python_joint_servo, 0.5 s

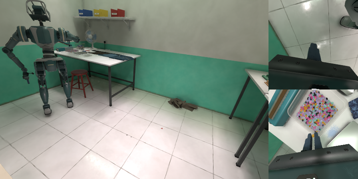R joints 67 41 -49 75 -124 93 31, 616 -335 899, 32 -5 -95, -17 -99 0, 9. L joints 34 44 -117 70 39 -23 -13, 219 340 402, 0 0 -100, -100 -9 0, 0. Torso joints 317. Base. Camera -2108 -67 1233, 76 -48 -43, -51 -86 5
right.servo_j([1.168, 0.722, -0.857, 1.314, -2.168, 1.616, 0.548])
right.gripper.move(0.009)
left.servo_j([0.597, 0.771, -2.034, 1.224, 0.682, -0.395, -0.219])
left.gripper.move(0.000)
torso.move(0.317)
base.move(0.000, 0.000, 0.000)

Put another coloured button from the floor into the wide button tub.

right.servo_j([1.169, 0.722, -0.856, 1.317, -2.168, 1.617, 0.549])
left.servo_j([0.596, 0.772, -2.033, 1.225, 0.679, -0.395, -0.218])
base.move(0.041, -0.019, 0.007)
